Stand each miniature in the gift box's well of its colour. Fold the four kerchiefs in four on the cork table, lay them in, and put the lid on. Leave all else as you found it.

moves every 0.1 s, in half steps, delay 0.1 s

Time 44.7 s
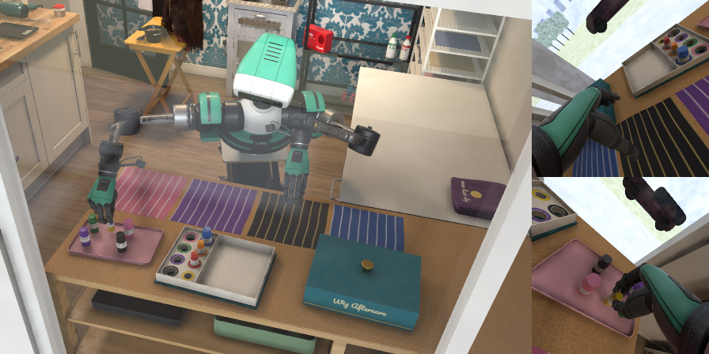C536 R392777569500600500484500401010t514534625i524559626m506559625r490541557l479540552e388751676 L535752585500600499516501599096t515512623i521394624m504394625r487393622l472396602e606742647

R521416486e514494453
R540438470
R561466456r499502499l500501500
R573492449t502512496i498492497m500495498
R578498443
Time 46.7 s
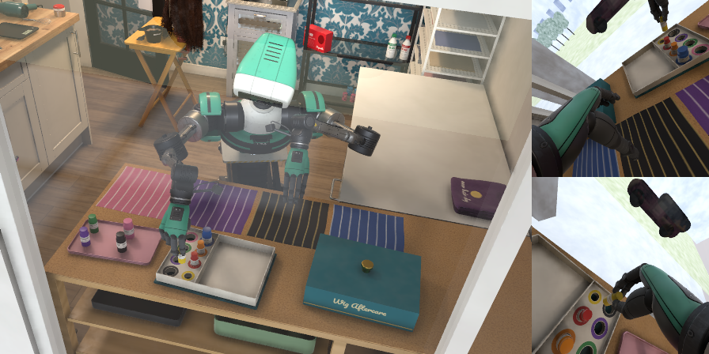C536 R457766523500600501484501401009t514534624i524558626m506558625r490543556l478542551e437746624 L535752585500600499516501599096t515512623i521394624m504394625r487393622l472396602e606742647

R507546494
R502528499
hold
hold
hold
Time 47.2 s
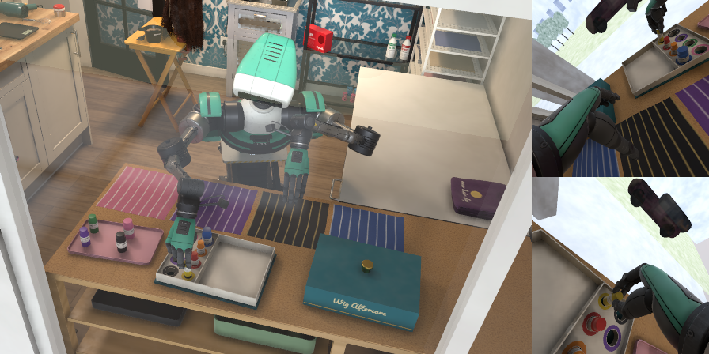C536 R460775521499600500484500401009t514534624i524558626m506558625r490543556l478542551e438750624 L535752585500600499516501599096t515512623i521394624m504394625r487393622l472396602e606742647

hold
R500500500
R500502500t504514496m500495498
R501508502
R501514502
R500516500e495502504
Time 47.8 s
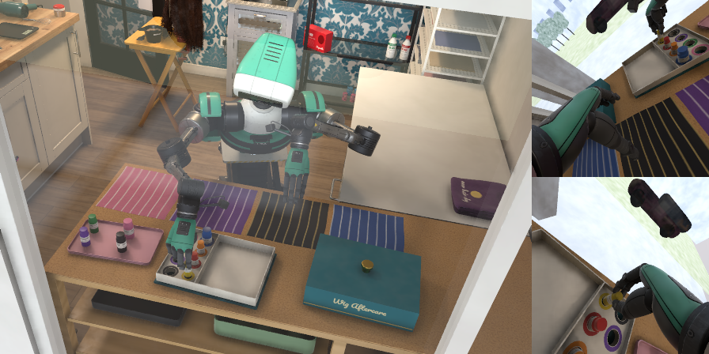C536 R460777521500600500484500401009t514534624i524558626m506558625r490543556l478542551e438750624 L535752585500600499516501599096t515512623i521394624m504394625r487393622l472396602e606742647

R500516500
R501514502
R501516502
R500512500
R500508500
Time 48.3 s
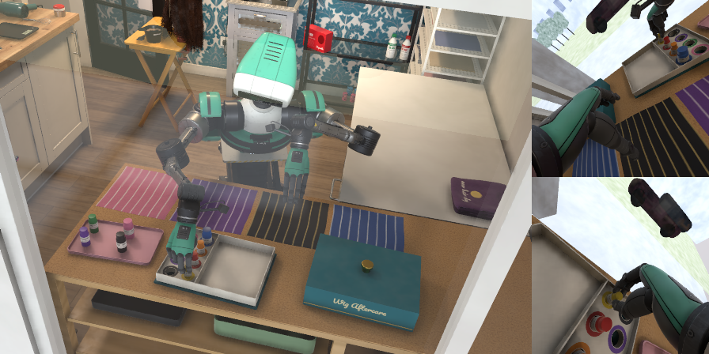C536 R460781521500600500484500401009t515534624i524558626m506558625r490543556l478542551e437752624 L535752585500600499516501599096t515512623i521394624m504394625r487393622l472396602e607742648

R500504500
hold
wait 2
Rt501508498i499495498m500498499
Rt500501500i500500501m500499500
Rt500499500i500501500m500501500
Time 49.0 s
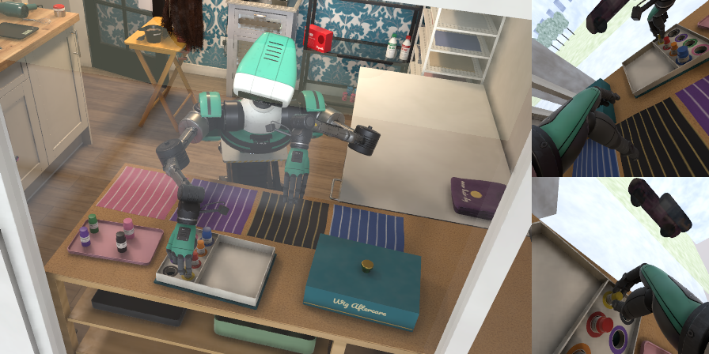C536 R460781521500600500484500401010t514533625i524559626m506558625r490543556l478542551e437752624 L535752585500600499516501599096t515512623i521394624m504394625r487393622l472396602e607742648

Rt500498500i500501500m500502500
Ri500502499m500503499
Rt500498500i500503500m500503500
Rt501493499i499508499m500507500r500498504l501498502
Rt501495500i499507500r500499504l500499503
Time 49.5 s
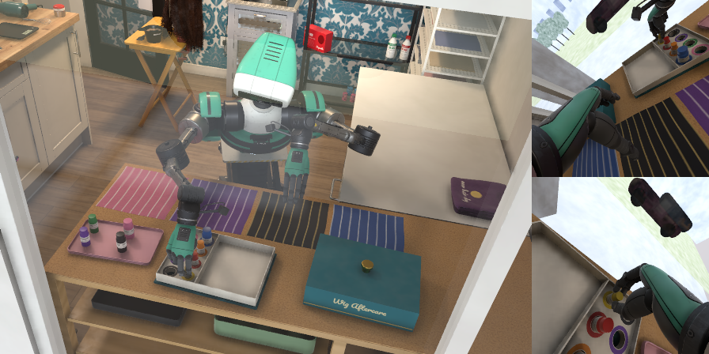C536 R460782521500600500484500401017t514530625i525562626m506562625r490543556l478542551e437752624 L535752585500600499516501599096t515512623i521394624m504394625r487393622l472396602e607742647

Rr500498507l501498505
Ri500501500
Rr500500503l500500502
Rr500500502l500500502
Rr500500502
hold
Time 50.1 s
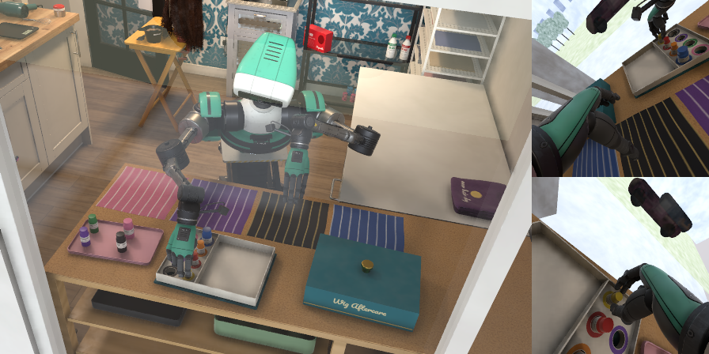C536 R460782521500600500484500401026t515526625i524567625m506567625r490541564l478540558e437752624 L535752585500600499516501599096t515512623i521394624m504394625r487393622l472396602e606742647

Rr500500502l501500501
R501496502t500498500i500503500m500503500
R501478502t500492500i500508500m500508500l500500501
R499456502m500508500
R493434506
R483426515
R462446535
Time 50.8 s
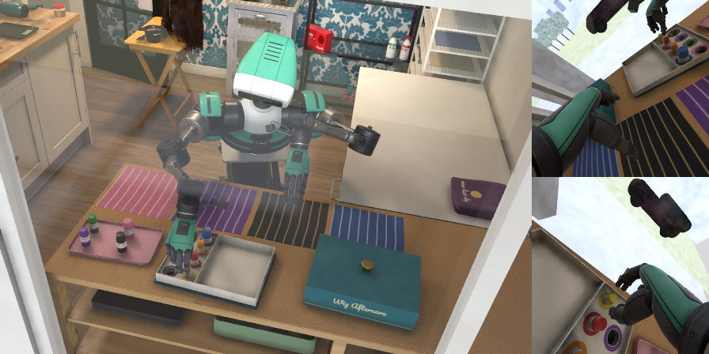C536 R460775522500600500484500401042t515519625i524575625m506575625r490541566l478540559e438749624 L535752585500600499516501599096t515512623i521394624m504394625r487393622l472396602e606742647

R440476554
R426498564
R426500564e408516550
R428500563e416510555
R429500565
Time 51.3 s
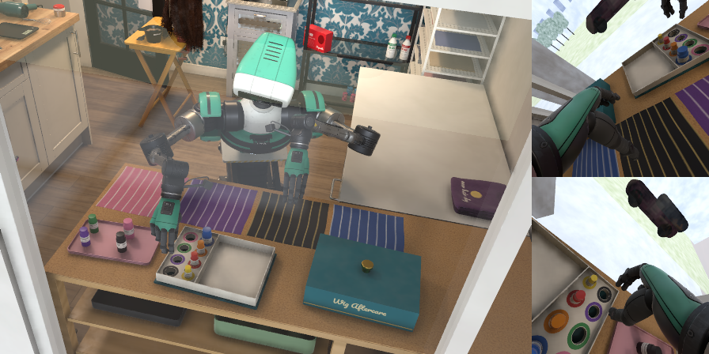C536 R446768533499600499484499401043t515518625i524575625m506576625r490541566l478540559e420751632 L535752585500600499516501599096t515512623i521394624m504394625r487393622l472396602e606742647

R427500566
R427500566
R426500564
R428500563
R428500563
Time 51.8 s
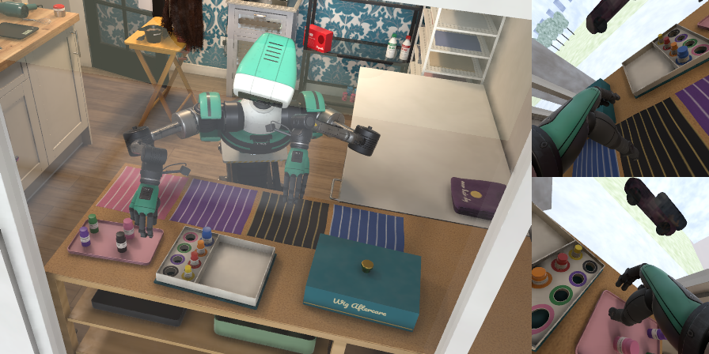C536 R428767549500600499484499401043t515518625i524575625m506576625r490541566l478540559e403753647 L535752585500600499516501599096t515512623i521394624m504394625r487393622l472396602e606742647

R428500563
R428504563
R434512560
R455534541
R479552520
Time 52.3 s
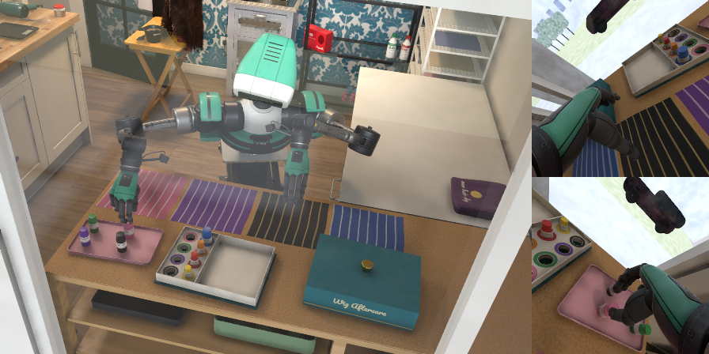C536 R410769565500600499484499401043t515518625i524575625m506576625r490541566l478540559e392752665 L535752585500600499516501599096t515512623i521394624m504394625r487393622l472396602e606742647

R495554505
R498540501
R500520500
hold
hold
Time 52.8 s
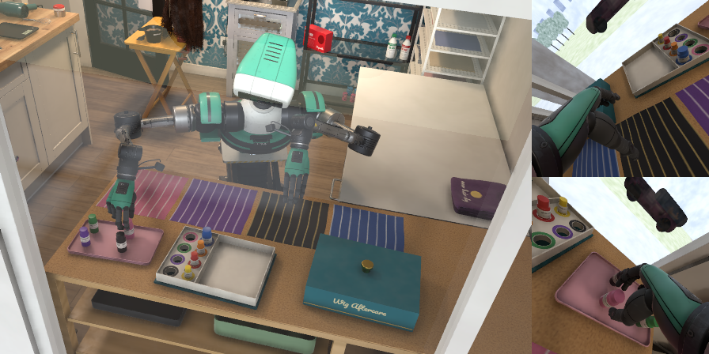C536 R407779567500600500484500401043t515518625i524575625m506576625r490541566l478540559e389752671 L535752585500600499516501599096t515512623i521394624m504394625r487393622l472396602e606742647

hold
Rt500505500i500498500m500497500
Rt500507500i500495500m500495500
Rt500507500m500495500
Rt500506500i500495500m500495500
Rt500505500i500495500m500495500
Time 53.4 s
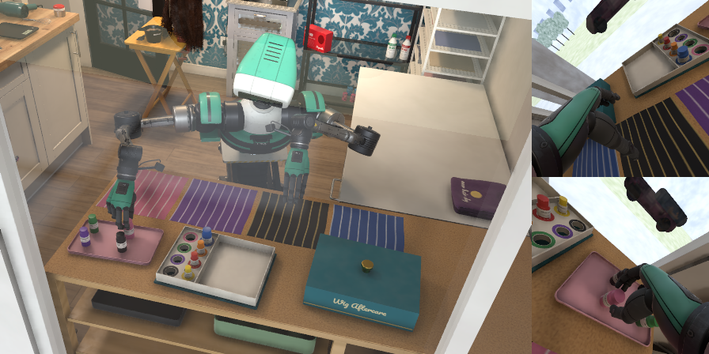C536 R407779567500600500484500401032t515524625i524571625m506571625r490541566l478540559e389752671 L535752585500600499516501599096t515512623i521394624m504394625r487393622l472396602e606742647

Rt500505500i500495500m500495500
Rt500505500i500495500m500495500
Rt500500499i499500500m500498500
Rt500506498i499498499m500498499r500500499
Rt501512497i499496499m500496498r500500497l501500498
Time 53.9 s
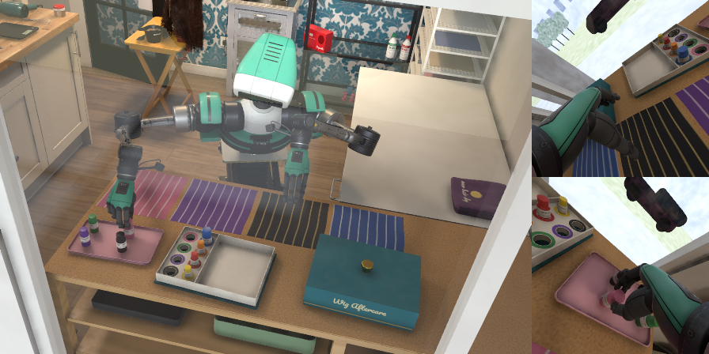C536 R407779567500600500484500401023t515528625i524566626m506566626r490541566l478540559e389752671 L535752585500600499516501599096t515512623i521394624m504394625r487393622l472396602e606742647

Rt501516495i500493498m500494497
Rt501514496r500500497l501501497
Ri499492498m500493497r500500497
Rl500500498
Ri499493498r500500497l500500498
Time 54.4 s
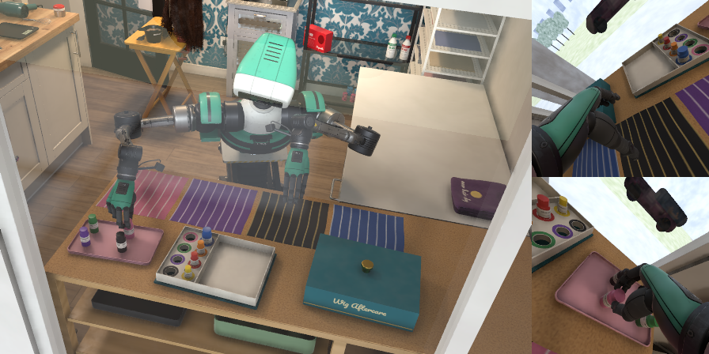C536 R407779567500600500484500401021t515530624i524566625m507566625r490541562l479540556e389752671 L535752585500600499516501599096t515512623i521394624m504394625r487393622l472396602e606742647

hold
Rm499493498r500501497l500501498
hold
R500498500r500501497l500501498
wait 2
R501478502r500501499l500500499
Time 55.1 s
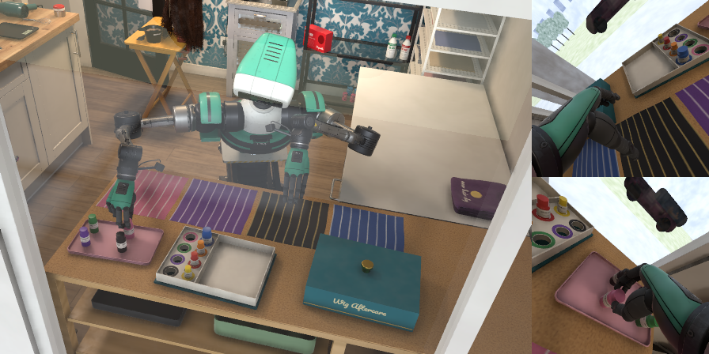C536 R407779567500600500484500401020t515530624i524566625m506566625r490542557l478542552e389752671 L535752585500600499516501599096t515512623i521394624m504394625r487393622l472396602e606742647

R500454500
R500426500
R504414499
R516412500e515486463
R537424498
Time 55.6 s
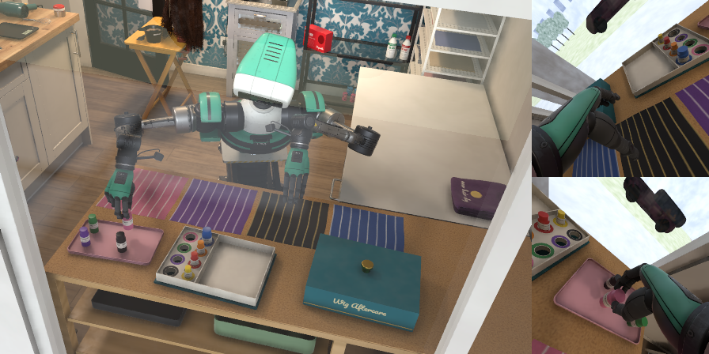C536 R407767567500600500484500401020t515530624i524566625m506566625r490542556l478542551e391752667 L535752585500600499516501599096t515512623i521394624m504394625r487393622l472396602e606742647

R563452497
R585480493
R595496492
R597500492
R598500494
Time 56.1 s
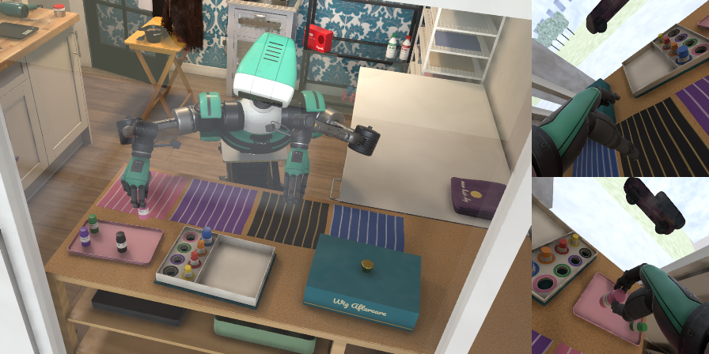C536 R423756566500600500484500401020t515530624i524566625m506566625r490542556l478542551e396750657 L535752585500600499516501599096t515512623i521394624m504394625r487393622l472396602e606742647

R598500494
R595500492e532494458
R593502493
R585516493
R573538494
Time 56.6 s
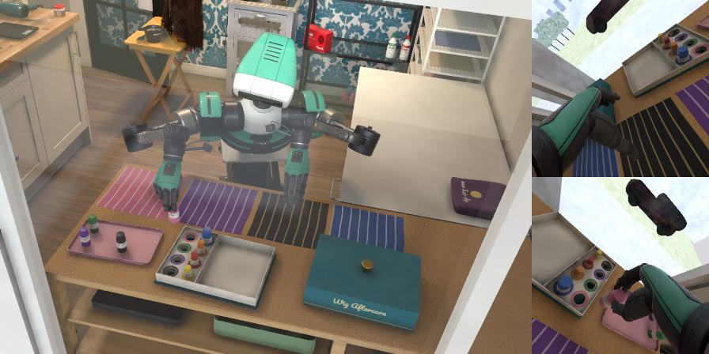C536 R447756564499600500484500401020t515530624i524566625m506566625r490542556l478542551e404750646 L535752585500600499516501599096t515512623i521394624m504394625r487393622l472396602e606742647

R543558498
R516564500
R501556502499500498500
R501540502
R501520502
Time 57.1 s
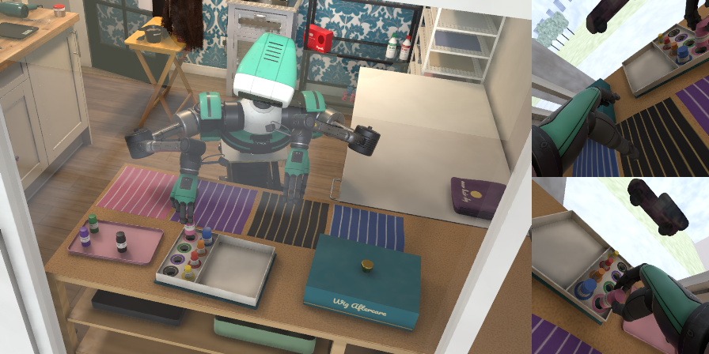C536 R457769563500600500484500401020t515530624i524566625m506566625r490542556l478542551e405754644 L535752585500600499516501599096t515512623i521394624m504394625r487393622l472396602e606742647

hold
hold
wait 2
R500500500
R502506501
R501512502
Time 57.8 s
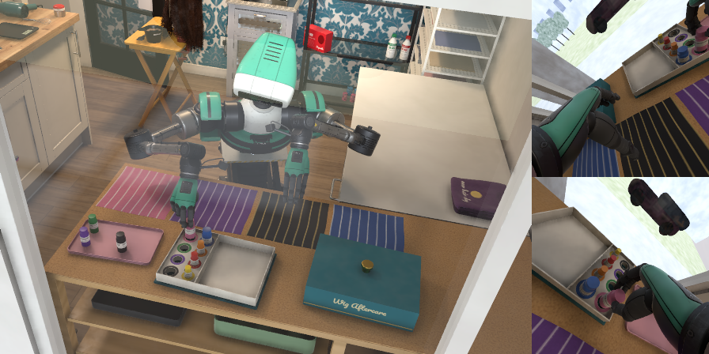C536 R458772563500600500484500401020t515530624i524566625m506566625r490542556l478542551e405755645 L535752585500600499516501599096t515512623i521394624m504394625r487393622l472396602e606742647

R501516502
R500516500
R500516500
R500516500
R501512502
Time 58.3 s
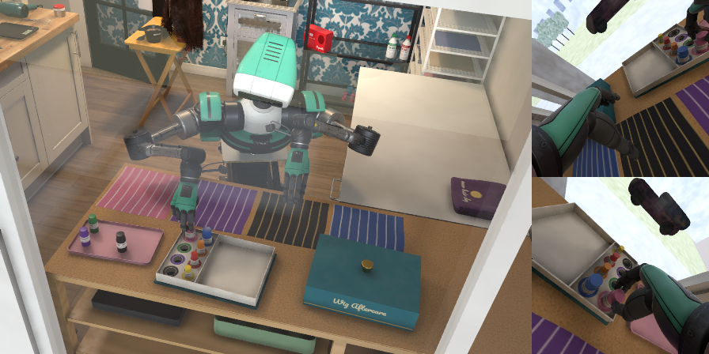C536 R458776563500600500484500401020t515530624i524566625m506566625r490542556l478542551e404757645 L535752585500600499516501599096t515512623i521394624m504394625r487393622l472396602e606742647

R501508502
hold
hold
hold
R500500500t501507498i499496499m500496498
Rt500499500i500499500m500499500
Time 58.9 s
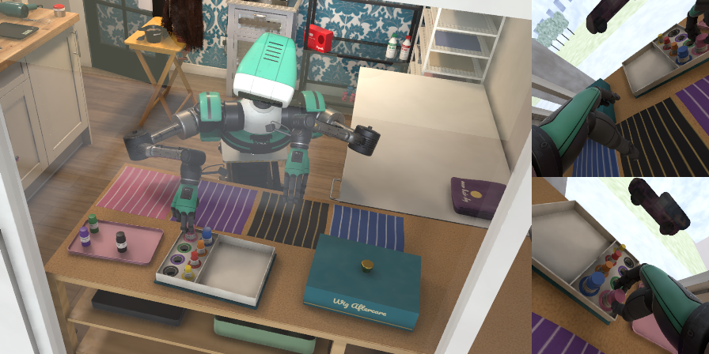C536 R458778563500600500484500401020t515530624i524566625m506566625r490542556l478542551e404757646 L535752585500600499516501599096t515512623i521394624m504394625r487393622l472396602e606742647

Ri500501500m500501500
Rt500499500i500502500m500502500
Rt500499500i500503500m500503500
Rt500498500i500503500m500503500
Rt500494500i500505500m500505500r500500503l501498502
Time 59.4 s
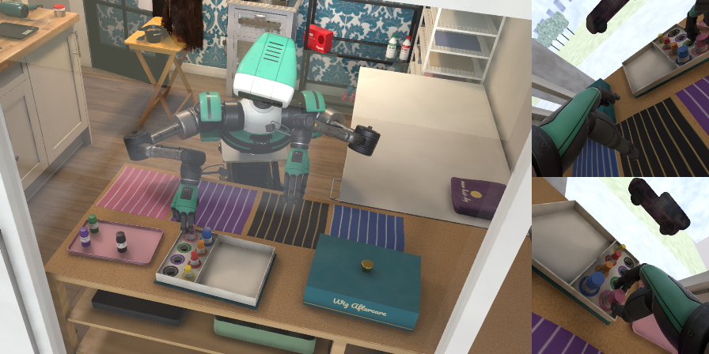C536 R458778563500600500484500401026t515527624i524568625m506568625r490542556l478542551e404757646 L535752585500600499516501599096t515512623i521394624m504394625r487393622l472396602e606742647

Ri500503500r500499504l501497503
Rr500497504l501498505
Ri500501500r500499505
Rt500499500r500499505l500500503
Rr500500504
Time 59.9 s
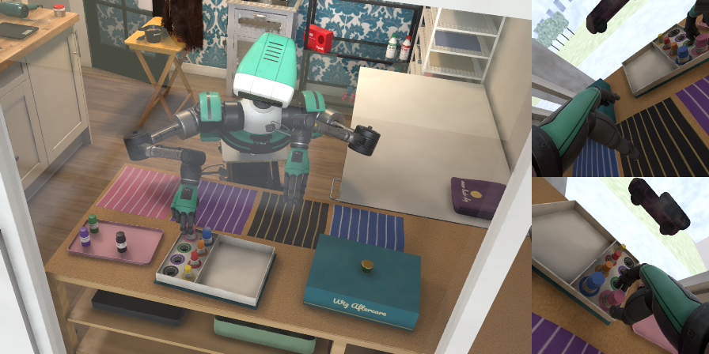C536 R458778563500600500484500401035t515522624i524572625m506573625r490540562l479539556e404757646 L535752585500600499516501599096t515512623i521394624m504394625r487393622l472396602e606742647

Rl500500502
Rr500500502
Rr500500501l501500502
R500494500t500497500i500502500m500502500
R500478500l500500501
R496460501
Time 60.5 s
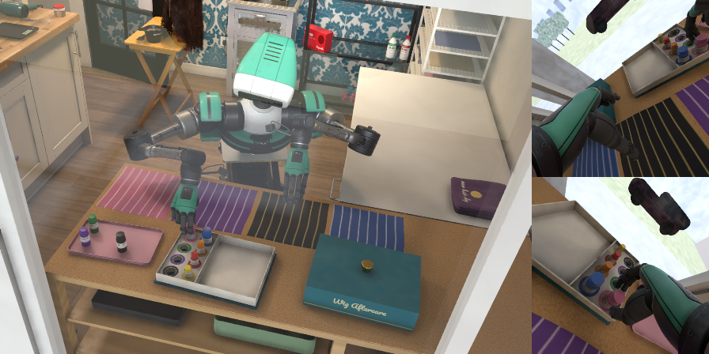C536 R458778563500600500484500401039t515520624i524574625m506574625r490540566l479539559e404757646 L535752585500600499516501599096t515512623i521394624m504394625r487393622l472396602e606742647

R478448504
R456448506
R432466509e475482530
R416484511e465488545
R408498511e463492552
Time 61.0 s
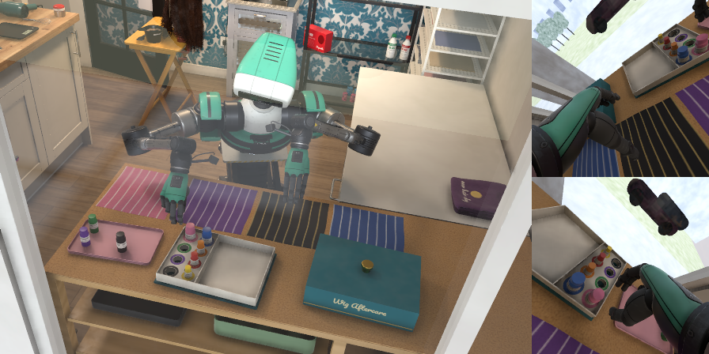C536 R448767564500600500484500401041t515519624i524575625m506575625r490540566l478539560e402754648 L535752585500600499516501599096t515512623i521394624m504394625r487393622l472396602e607742647

R408500511
R408500511
R408498511
R408498511
R408498511
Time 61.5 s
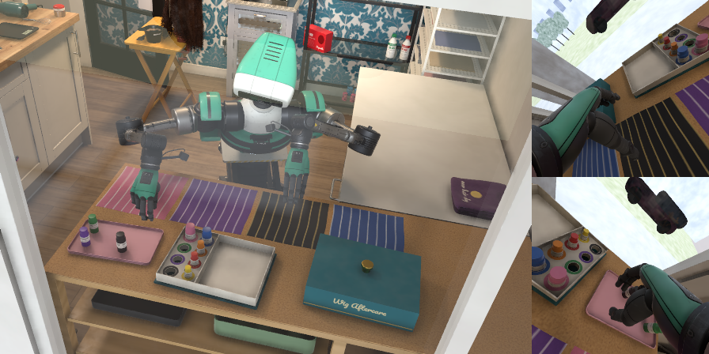C536 R425767567500600500484500401041t515519624i524575625m506575625r490540566l478539560e394753661 L535752585500600499516501599096t515512623i521394624m504394625r487393622l472396602e607742648

R406498512
R408500511
R408498511
R408498511501500502500
R408498511
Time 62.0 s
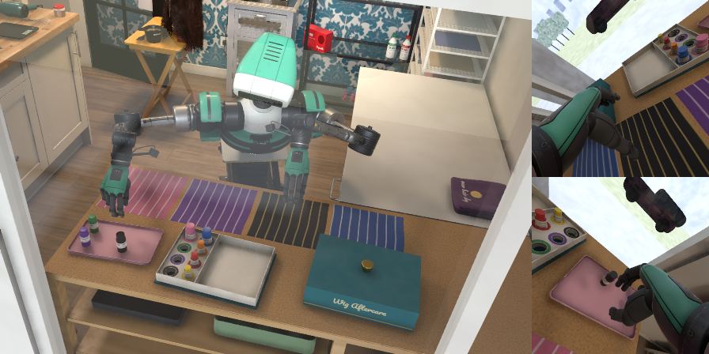C536 R401767569501600500484500401041t515519624i524575625m506575625r490540566l478539560e390751670 L535752585500600499516501599096t515512623i521394624m504394625r487393622l472396602e607742648

R410500511
R410506511
R418516510
R444536507
R474552503
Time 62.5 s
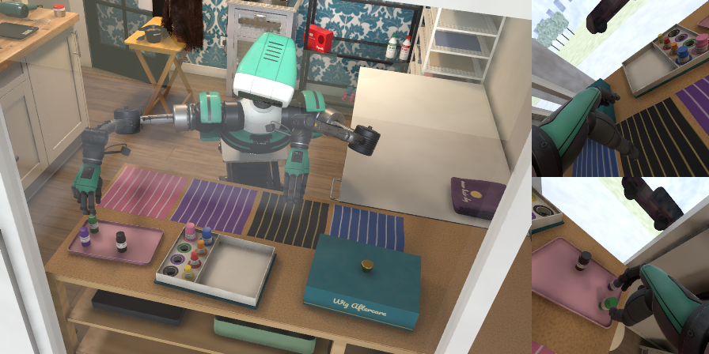C536 R380770572500600500484500401041t515519624i524575625m506575625r490540566l478539560e388750675 L535752585500600499516501599096t515512623i521394624m504394625r487393622l472396602e607742647

R494552502
R500538500
R501520502
hold
hold
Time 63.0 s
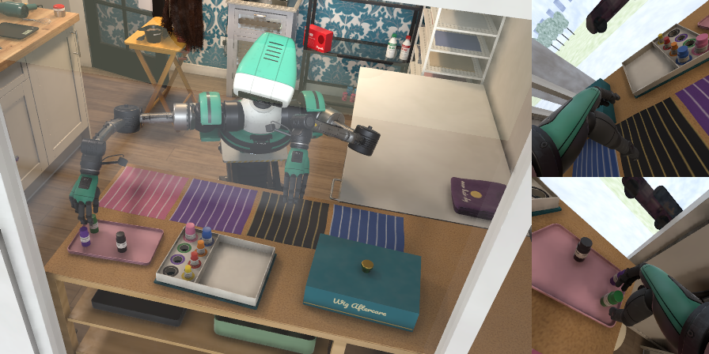C536 R378779572500600500484500401041t515519624i524575625m506575625r490540566l478539560e387750678 L535752585500600499516501599096t515512623i521394624m504394625r487393622l472396602e607742647

hold
Rt500506500i499495500m500495500
hold
Rm500495500
Rt500504500i500496500m500495500
Rt500504500i500496500m500495500
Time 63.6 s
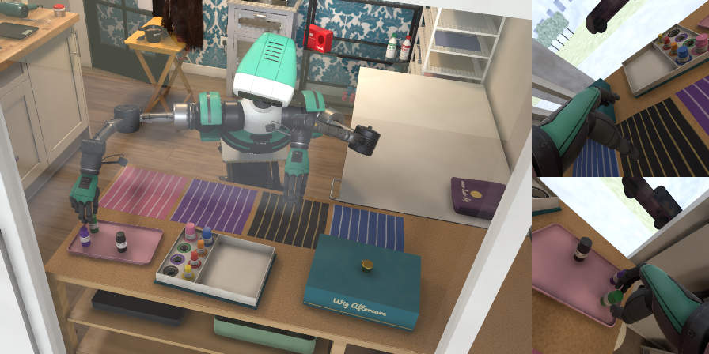C536 R378779572500600500484500401030t515524624i523570625m506569625r490540566l478539560e387750679 L535752585500600499516501599096t515512623i521394624m504394625r487393622l472396602e606742647

Rt500504500i500496500m500495500
Rt500504500i500496500m500495500
Rt500504500i500496500m500495500
Rt500504500i500496500m500495500
Rt500501500i501500500m501500500
